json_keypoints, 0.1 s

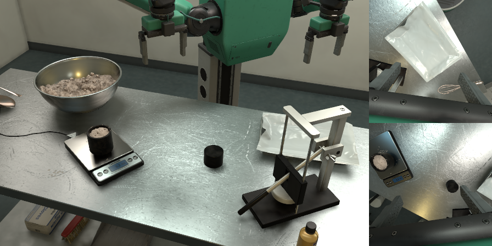R 370 -502 1246, 0 0 -100, 0 100 0, 110. L 543 -50 1222, 0 0 -100, 0 100 0, 110. Camera 1347 -920 1758, -73 36 -58, 45 89 -1
{"right": {"points": [370.2, -501.9, 1366.1, 370.2, -566.6, 1245.9, 370.3, -436.6, 1246.2]}, "left": {"points": [543.0, -50.1, 1341.6, 543.0, 15.0, 1221.6, 543.1, -115.0, 1221.5]}}

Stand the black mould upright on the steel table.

{"right": {"points": [369.9, -502.0, 1365.9, 369.9, -566.8, 1245.8, 369.9, -436.8, 1246.0]}, "left": {"points": [542.6, -50.3, 1341.7, 542.6, 14.8, 1221.7, 542.7, -115.2, 1221.6]}}
